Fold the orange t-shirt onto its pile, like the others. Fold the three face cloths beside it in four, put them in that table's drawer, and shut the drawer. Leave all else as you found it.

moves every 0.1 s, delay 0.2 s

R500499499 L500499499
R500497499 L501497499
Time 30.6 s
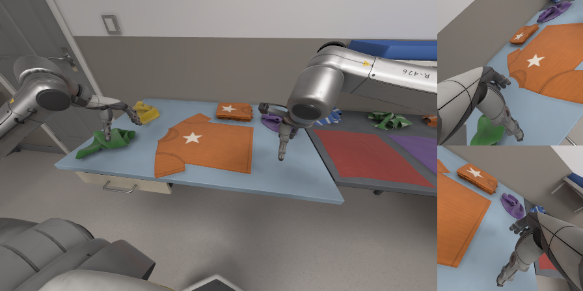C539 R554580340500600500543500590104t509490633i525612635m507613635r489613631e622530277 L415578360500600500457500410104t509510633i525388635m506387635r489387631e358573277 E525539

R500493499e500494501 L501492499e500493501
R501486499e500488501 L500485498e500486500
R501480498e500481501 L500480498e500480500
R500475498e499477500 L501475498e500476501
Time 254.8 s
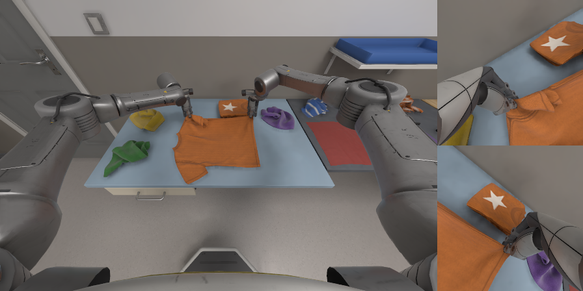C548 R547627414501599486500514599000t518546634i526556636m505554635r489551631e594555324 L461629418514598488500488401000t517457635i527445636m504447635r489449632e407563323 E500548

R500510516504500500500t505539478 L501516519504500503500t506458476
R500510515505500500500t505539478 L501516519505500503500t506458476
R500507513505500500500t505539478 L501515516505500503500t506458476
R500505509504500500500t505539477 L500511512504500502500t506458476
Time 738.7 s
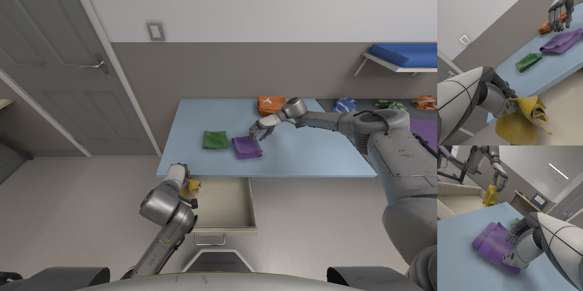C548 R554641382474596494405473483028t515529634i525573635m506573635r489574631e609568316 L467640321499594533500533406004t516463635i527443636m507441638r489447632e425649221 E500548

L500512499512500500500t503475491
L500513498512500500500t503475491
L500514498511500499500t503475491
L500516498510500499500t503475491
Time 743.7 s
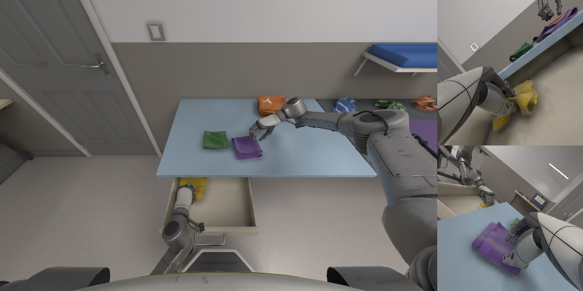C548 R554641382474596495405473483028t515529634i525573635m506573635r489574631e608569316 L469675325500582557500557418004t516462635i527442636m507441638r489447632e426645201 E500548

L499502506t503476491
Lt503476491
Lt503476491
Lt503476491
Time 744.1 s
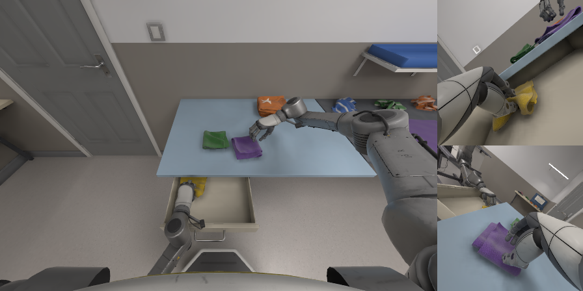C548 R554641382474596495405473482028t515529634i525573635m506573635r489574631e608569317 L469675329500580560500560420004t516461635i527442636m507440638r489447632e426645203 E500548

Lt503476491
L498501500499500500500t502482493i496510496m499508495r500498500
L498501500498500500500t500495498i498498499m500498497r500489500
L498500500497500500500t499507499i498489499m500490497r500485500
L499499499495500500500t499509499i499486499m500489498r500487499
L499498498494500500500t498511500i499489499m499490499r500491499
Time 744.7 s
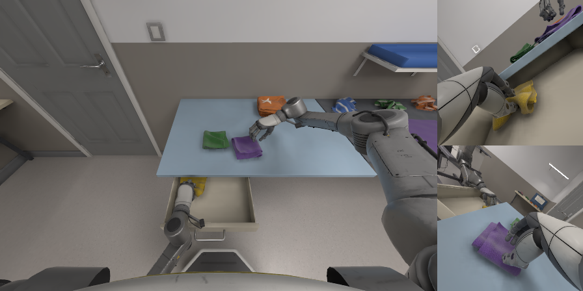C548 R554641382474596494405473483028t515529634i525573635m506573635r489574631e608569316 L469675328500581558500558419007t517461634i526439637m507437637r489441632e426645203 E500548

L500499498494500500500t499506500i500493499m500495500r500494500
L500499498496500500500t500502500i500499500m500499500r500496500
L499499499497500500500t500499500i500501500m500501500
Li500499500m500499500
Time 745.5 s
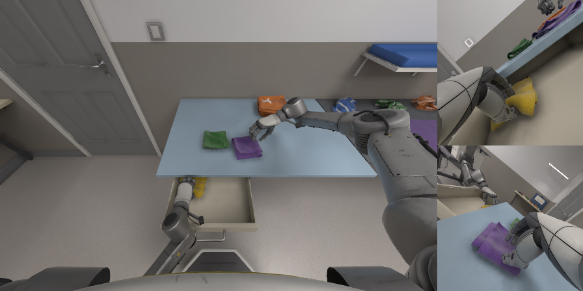C548 R554641382474596494405473483028t515529634i525573635m506573635r489574631e609568316 L469675328500587550499550413024t516468634i525427635m507427635r489429631e424646205 E500548

L499500499t500495499i500503499r500502500
Lt499501501i500501500m500501500
Lt499503501i500499500r500502500
Lt499503501r500502500
Lt499503501i500499500
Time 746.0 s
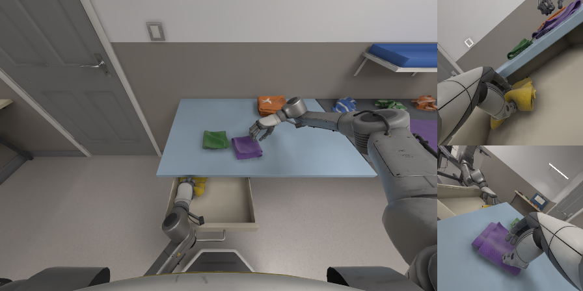C548 R554641382474596494405473483028t515529634i525573635m506573635r489574631e609568316 L468675327500587550499550413012t517459632i524431634m507431634r489432631e424646205 E500548

Lt499503501i500499501m500500501
Lt499503501m500499501
L500498498499500500500
L500495497
L500492495498499499500
L499489494497499500500t500501500
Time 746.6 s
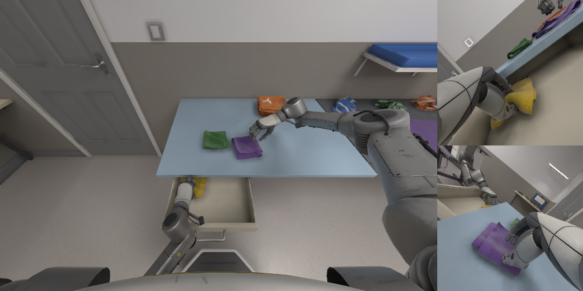C548 R554641382474596494405473483028t515529634i525573635m506573635r489574631e609568316 L469675327500587549499549413019t516465634i524429635m507430635r489434631e424645205 E500548

L500488493496500500500
L500487493496500500500
L499486493496500500500
L499486494496500500500
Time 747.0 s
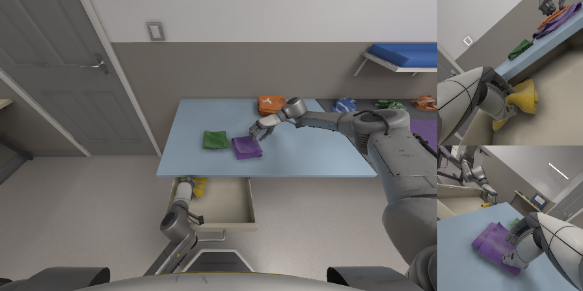C548 R554641382474596494405473483028t515529634i525573635m506573635r489574631e609568316 L469671325500589545500545411020t516466634i524429635m507430635r489434631e423645205 E500548

L499486494495500500500
L499486495495500500500
L499486496495500500500
L499486497495500500500
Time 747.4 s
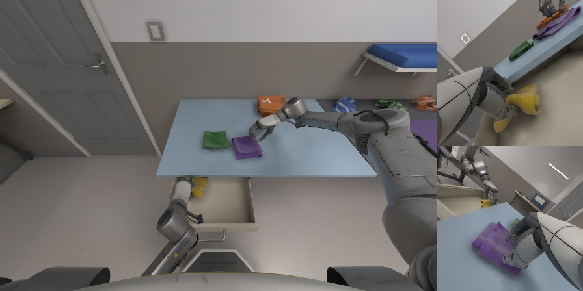C548 R554641382474596494405473483028t515529634i525573635m506573635r489574631e609568316 L468665322500592539500539408020t516466634i524429635m507430635r489434631e421646207 E500548

L499486498495499500500
L499485499494499500500
L500486499495500500500i501499500e500503517
L500489498496501500500
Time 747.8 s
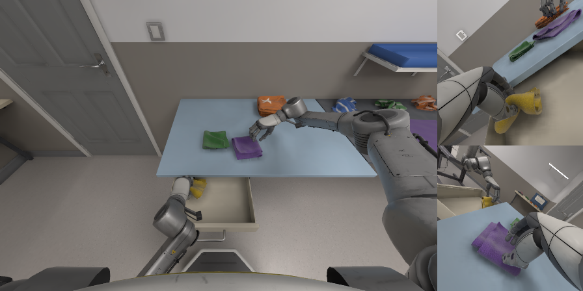C548 R554641382474596494405473483028t515529634i525573635m506573635r489574631e609568316 L468660321500595532501532405020t516466634i524429635m507430635r489434631e422647212 E500548

L499493499t499504500m500498500r500494500
L499497499499500500500
hold
Lr500498500
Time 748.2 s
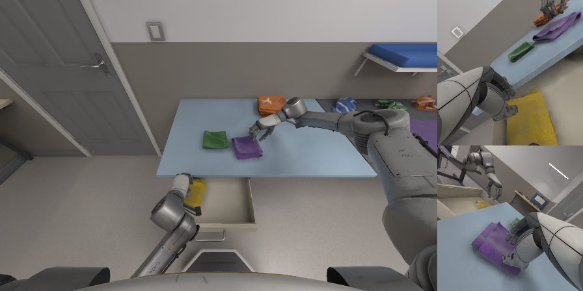C548 R554641382474596494405473483028t515529634i525573635m506573635r489574631e609568316 L468656320500596528500528404022t516468634i525429635m507429635r489431631e422647215 E500548

hold
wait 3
L499501496499501500500
L499504492497502500500
L499507488496503500500
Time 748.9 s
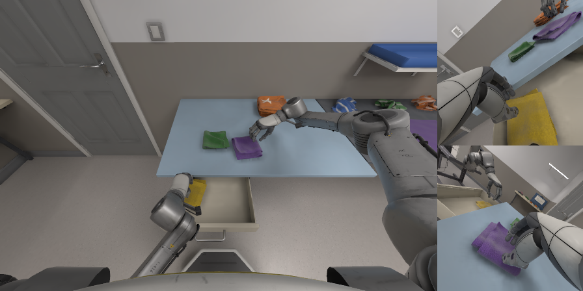C548 R554641382474596494405473483028t515529634i525573635m506573635r489574631e609568316 L468656320500596527500527404025t515470634i525429635m507428635r489428631e422647215 E500548

L499509486495504500500
L498510487495504500500
L498510488494504500500
L499511490494505501500
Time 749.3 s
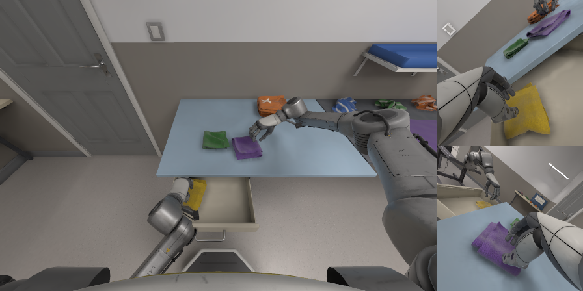C548 R554641382474596494405473483028t515529634i525573635m506573635r489574631e609568316 L468660315501598520494520402025t515470634i525429635m507428635r489428631e419646212 E500548

L499512491495505501500
L499512493495504500500
L499513494496503500500
L499514496498503500500
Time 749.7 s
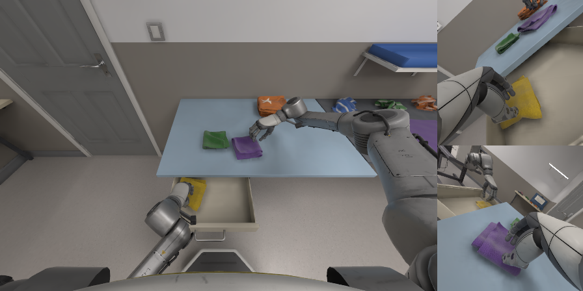C548 R554641382474596494405473483028t515529634i525573635m506573635r489574631e609568316 L468665311501599513488513402025t515470634i525429635m507428635r489428631e416645212 E500548

L500514497
L500515497500502500500
L500515497500502500500
L499513498
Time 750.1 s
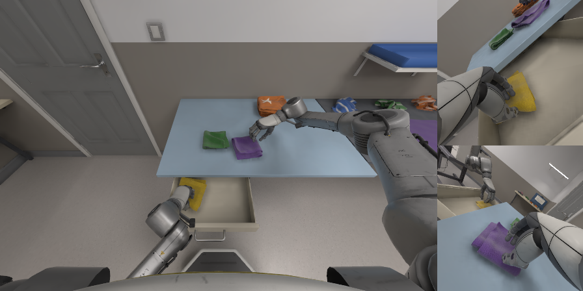C548 R554641382474596494405473483028t515529634i525573635m506573635r489574631e609568316 L468672310501599510484510402025t515470634i525428635m507428635r489428631e413644210 E500548

L499509499500501499500
L499505499
hold
hold
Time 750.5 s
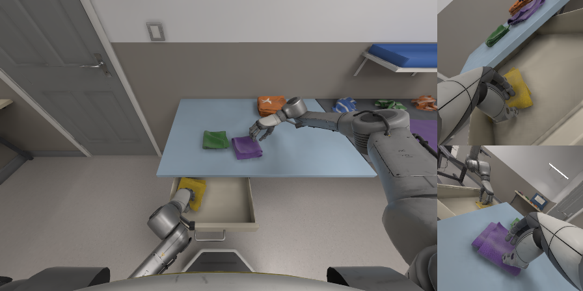C548 R554641382474596495405473483028t515529634i525573635m506573635r489574631e609568316 L468676309502599510483511402025t515470634i525428635m507428635r489428631e412643209 E500548

L500500499
Li499500501
L500501501501499500500
L500502503502498500500
L500502505504498500500e503502501
L501502507505498500500i500499500e504502501
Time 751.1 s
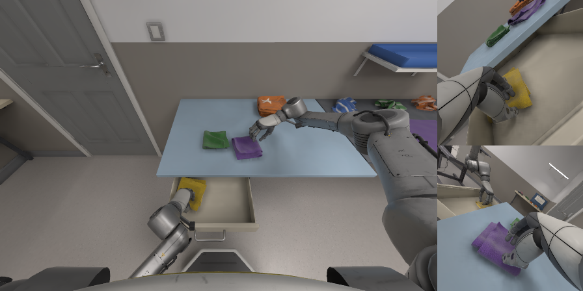C548 R554641382474596494405473483028t515529634i525573635m506573635r489574631e609569316 L468676310502599511484512402025t515470634i524429636m507429635r489428631e413643209 E500548

L501503508505497500500
L500503508505497499500i501498500
L500502508505497499500
L501502508505497499500
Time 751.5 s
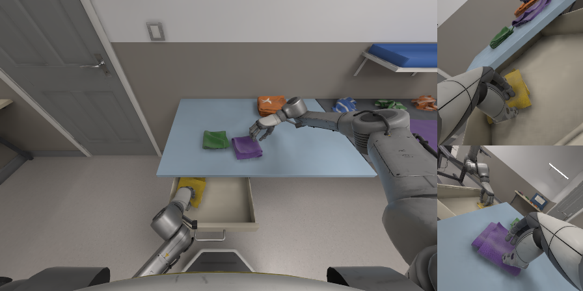C548 R554641382474596495405473482028t515529634i525573635m506573635r489574631e609568316 L468677314502598519488519403024t515470634i524430635m507429635r489428631e415644208 E500548

L501502509505496500500i500498500
L501502509505496500500i500498500
L501502509504496500500
L501502509503496499500i500498501m500498501
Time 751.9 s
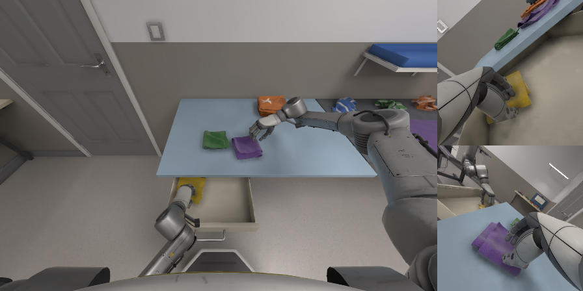C548 R554641382474596494405473483028t515529634i525573635m506573635r489574631e609568316 L469677318501596526493526404025t515470634i525429635m507429635r489428631e420645206 E500548

L501501509503496500500
L501501509503496500500i500498501
L501501509503496500500e507502507
L501501509504496500500e502502508
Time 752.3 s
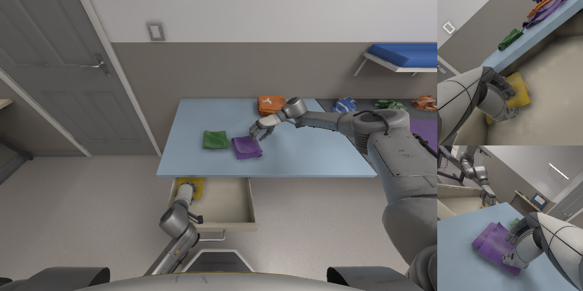C548 R554641382474596495405473483028t515529634i525573635m506573635r489574631e609568316 L469677321500595530498530405026t515470634i525428636m507428635r489428631e424646207 E500548

L500500508506496500500t500501501e501501505
L500500506507497500500e501501502
L500501504506498500500i501500500e502500500
L500501503505499500500
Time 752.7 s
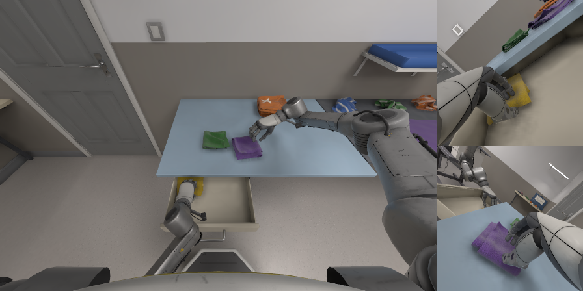C548 R554641382474596494405473483028t515529634i525573635m506573635r489574631e608569316 L470677325498593538503538407026t515470634i525427636m507428636r489428631e426647208 E500548

L500501501503499500500i500501499
Lt500502500m499500500
hold
Lt499503500m500501500
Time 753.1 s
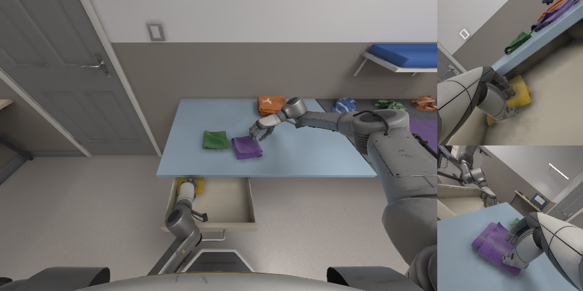C548 R554641382474596494405473483028t515529634i525573635m506573635r489574631e608569316 L470677326497591542504542409025t515469634i525428635m506427636r489428631e427647207 E500548

Lt499504501i500501500
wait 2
L499498499t499504501
L499496497
L499492495499500499500t499504500
L500489494t500500499
L500488494498501500500t500498499
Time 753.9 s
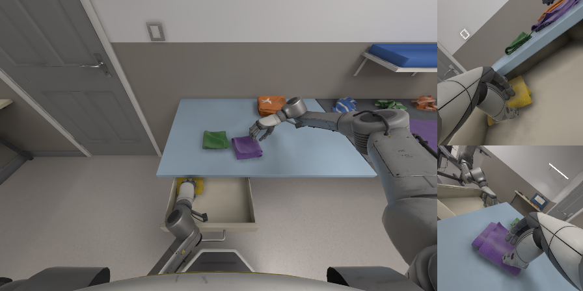C548 R554641382474596494405473483028t515529634i525573635m506573635r489574631e609568316 L470676326498591541504541409028t515472635i525428635m506428636r489428631e427646207 E500548

L499488494497501500500
L499487495496502500500t500498500
L499487496496502500500
L498488496496502500500
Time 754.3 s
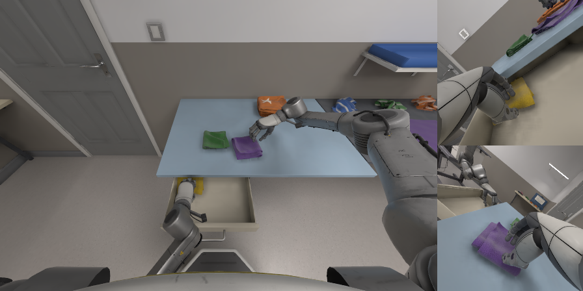C548 R554641382474596495405473483028t515529634i525573635m506573635r489574631e609568316 L470672324499592539504539408027t515472634i525429635m506428636r489428631e426646207 E500548

L498488496496502500500
L499490496
L499492497498501500500
hold
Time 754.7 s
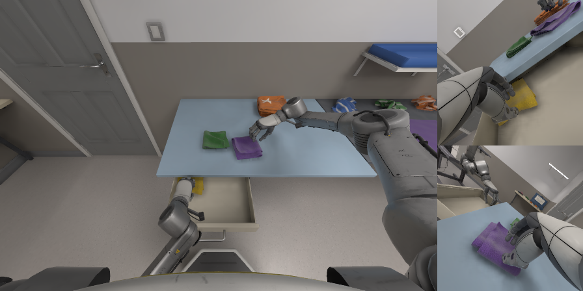C548 R554641382474596494405473483028t515529634i525573635m506573635r489574631e609568316 L469667322500594533501533406026t515470634i525429635m506428636r489428631e423646209 E500548

hold
hold
R499500498t499496500i500504500m500504500r500504500 L499489500498501500500t499504500i500496500m500496499r500496500
R499502498501500499500t499493500i500507500m500507500r500507500 L498478501495503500500t499507500i500493500m500493499r500493500e494503522
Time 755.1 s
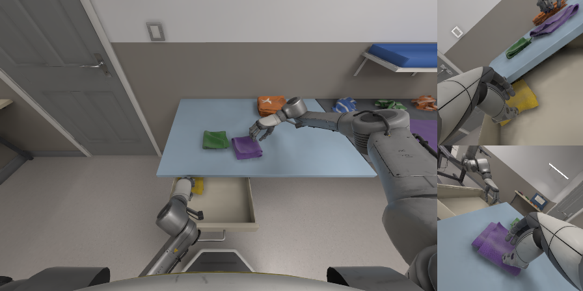C548 R554641382474596494405473483028t515529634i525573635m506573635r489574631e609568316 L469665321500595531500531405026t515470634i525429635m506428636r489428631e423646210 E500548

R499503498t498490500i500510500m500510500r500510500 L498468502492504500500t498510500i500490500m500490500r500490500e493504534
R499503498501499499500t498489500i500511500m500511500r500511500 L498464502491506500500t498511500i500489500m500489500r500489500e495504542
R498502497501499499500m500508500 L499467503492509501500t498509500i500490500m500490500r500490500e493501541
R498501498t499495500m500505500 L500473504495511501500m500494500r500494500e488498538
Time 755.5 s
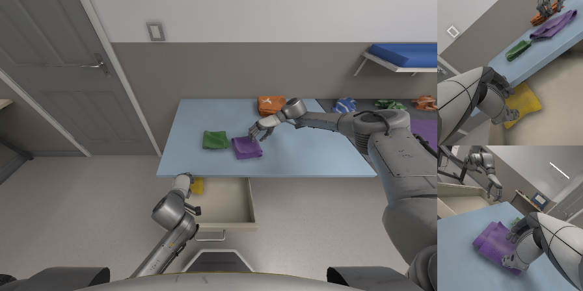C548 R554642382475597495405474482041t514523634i525579635m507579635r489580631e609569316 L469657322501597525497525403038t514477634i525422635m506422635r489421631e421647217 E500548

R499500498500500499500 L500476508498513500500e483496536
R499501498 L500478512499515500500e480494536
L501480517500516500500
R499500498 L502482521500516500500
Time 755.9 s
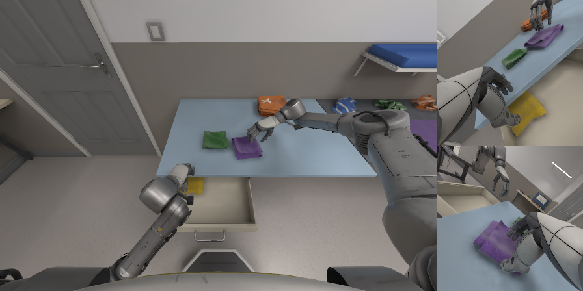C548 R554644381476597496405476481057t513515634i525587635m507587635r489588631e609569316 L469646323503598517481518403056t513485634i525412635m506413635r489412631e416647233 E500548

R499501498501500499500 L502484523500516499500
L502486524500515499500
L502490523500515499500
R500499498 L502493523500515499500
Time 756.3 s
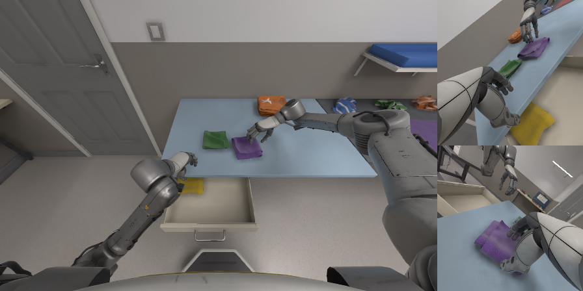C548 R553644381477597496405477481057t513514634i525587635m507588635r489588631e609568315 L470637333507599515456517412057t513485634i525412635m506413635r489412631e406641252 E500548

R499500498 L503495523501515499500
L504496522501515499500
R499500498500500499500 L504497522501516499500
R500500498 L504497523501516499500
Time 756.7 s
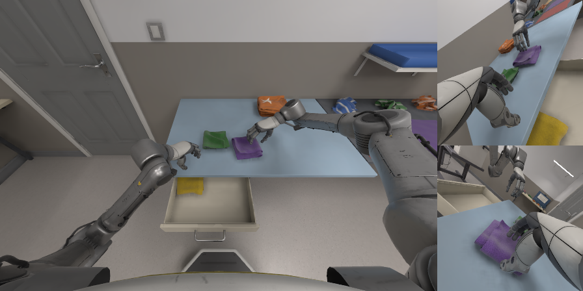C548 R553645380477597496405477481057t513514634i525587635m507588635r489588631e609568315 L472635343511599513438517424057t513485634i525412635m506413635r489412631e399633264 E500548

R500500499 L504497524501515498500
R500500499 L505498524501515498500
R499500498 L506498525501515499500
R499500498 L506498525501515499500
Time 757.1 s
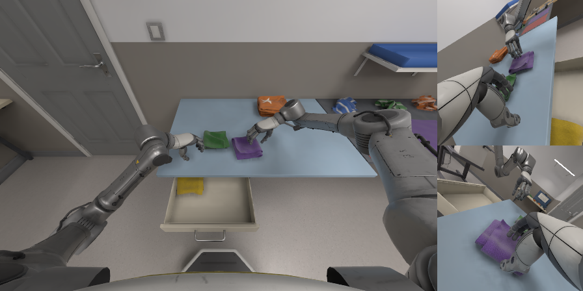C548 R553645380478597496404478481057t513514634i525587635m507588635r489588631e609568315 L474634353515598511422518440057t513485634i525412635m506413635r489412631e395625275 E500548

L506499526501515499500
R500500499500500499500 L506499527501515499500
R499500498 L507499529500515499500e514482532
R499500498 L508500529500515499500
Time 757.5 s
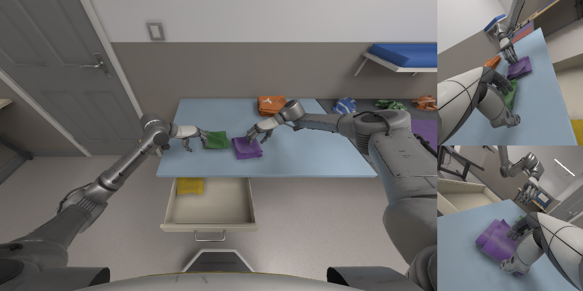C548 R553646380478597496404478481057t513514634i525587635m507588635r489588631e609569315 L477634363518598508412519457057t513485634i525412635m506413635r489412631e395619284 E500548

R500500498 L509503531501514499500
R500500498 L509506533501514500500
R499500498 L510510534500514500500
R499500498 L511511534500513500500
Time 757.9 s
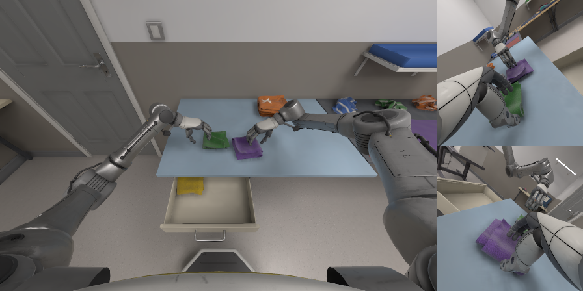C548 R553646380479598496404479481057t513514634i525587635m507588635r489588631e609568315 L481635377521598504404521480057t513485634i525412635m506413635r489412631e405609301 E500548

R499500498500500499500 L509510528501510500500
L506507520501507501500
L502503510501504501500
hold
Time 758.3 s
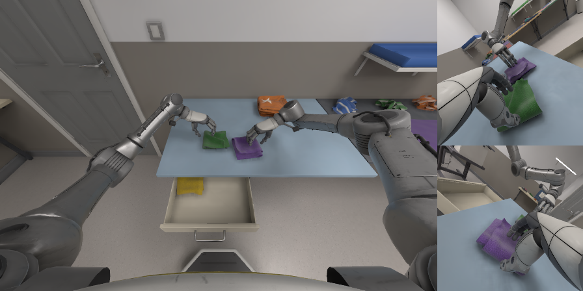C548 R553647379480598496404479481057t513514634i525587635m507588635r489588631e609568315 L485639389521598500402521496057t513485634i525412635m506413635r489412631e415601311 E500548

hold
hold
hold
hold
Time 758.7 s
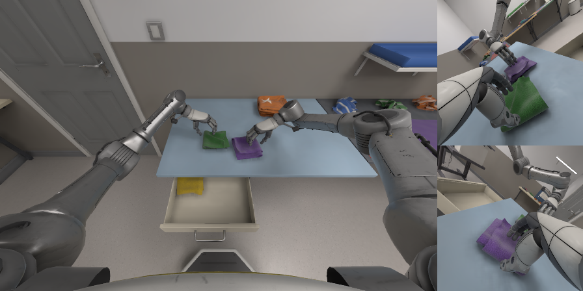C548 R553646379480598496404479481057t513514634i525587635m507588635r489588631e609568315 L486640392521598500402521500057t513485634i525412635m506413635r489412631e419599314 E500548

L500499498
hold
L500499498
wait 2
R500501499
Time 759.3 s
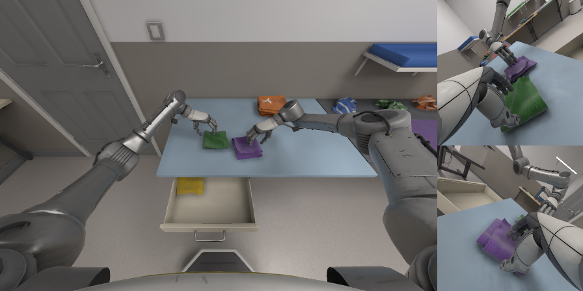C548 R553647379480598496404479481057t513514634i525587635m507588635r489588631e609568315 L486640392520598500402520500057t513485634i525412635m506413635r489412631e419599314 E500548

R500503499
R499505498
R499506498
R500507499
R500507499
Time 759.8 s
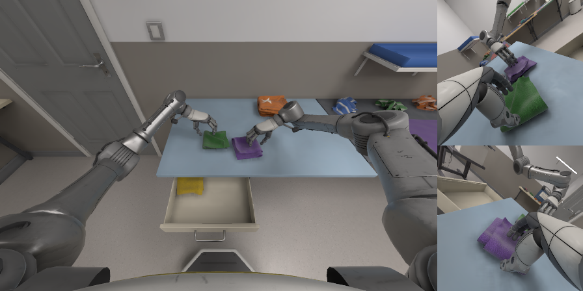C548 R553648379480598496404479481057t513514634i525587635m507588635r489588631e609569315 L486640392520598500402520500057t513485634i525412635m506413635r489412631e419599314 E500548

R499506498
R500504498
R500501499
hold
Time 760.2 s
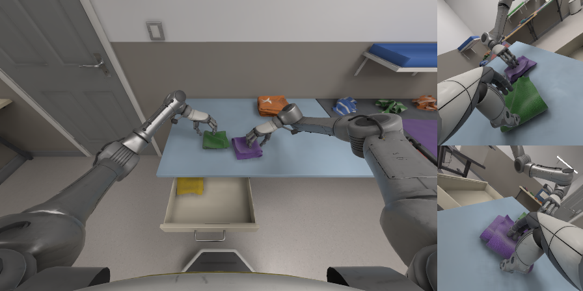C548 R553651379480598496404479481057t513514634i525587635m507588635r489588631e608572315 L486640392520598500402520500057t513485634i525412635m506413635r489412631e419599314 E500548

hold
R498500498t501505500i500496500m500496500r500497500
R497500498t501506500i500495500m500495500r500495500
R497500498i500495500m500495500
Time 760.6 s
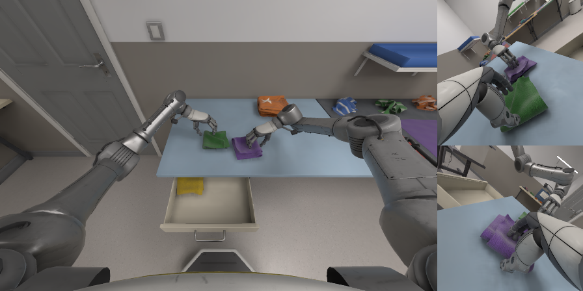C548 R553652380480598496404479481057t513515634i525587635m507588635r489588631e607572315 L486640392520598500402520500057t513485634i525412635m506413635r489412631e419599314 E500548

R497499498500501501500t501505500i500495500m500495500r500495500
R497499498t501504500i500495500m500495500r500495500
R497499498500500501500t501504500i500495500m500495500r500495500
R497500498t501504500i500495500m500495500r500495500
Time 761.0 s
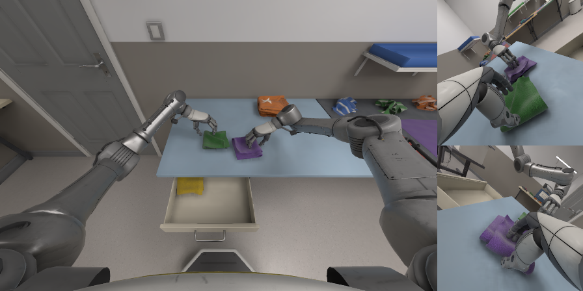C548 R552652379479598496404478482045t514521634i525582635m507582635r489582631e608572315 L486640392520598500402520500057t513485634i525412635m506413635r489412631e419599314 E500548

R497500498500500502500t501504500i500495500m500495500r500495500
R497500498500500502500t501504500i500495500m500495500r500495500
R498500498500500503500t501505500i499495500m500495500r500495500
R497500498499500503500t501505500i499495500m500494500r500495500
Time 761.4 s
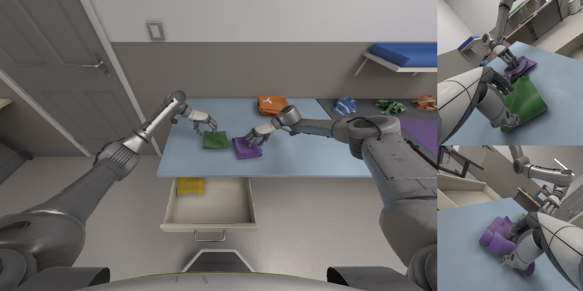C548 R551652379476597496405476482036t514525634i525576635m507577635r489576631e608573315 L486640392520598500402520500057t513485634i525412635m506413635r489412631e419599314 E500548

R497500498499500503500t501505500i500495500m500494500r499495500
R497500499499500504500t501505500i500494500m500494500r499495500
R498500498499500505500t501505500i500494500m500494500r500494500
R498500498499500505500t501505500i500494500m500494500r500494500
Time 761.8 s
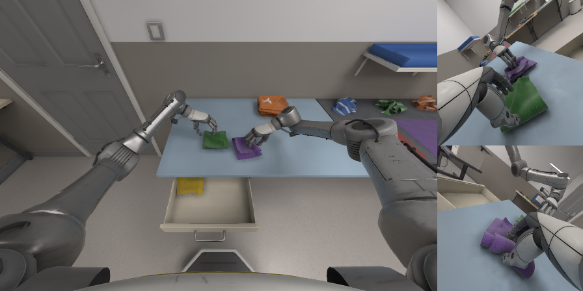C548 R550652379471596495406471482025t515530635i525571636m507571636r488569632e607576314 L486640392520598500402520500057t513485634i525412635m506413635r489412631e419599314 E500548

R498500498499500505500t501505500i500493500m500493500r500494500
R498501498499500506500t501506500i500493500m500493499r500494500
R498501498499500506500t500503499i500492499m500492499r500494499
R498501498499500504500i500491499m500492499r500493499
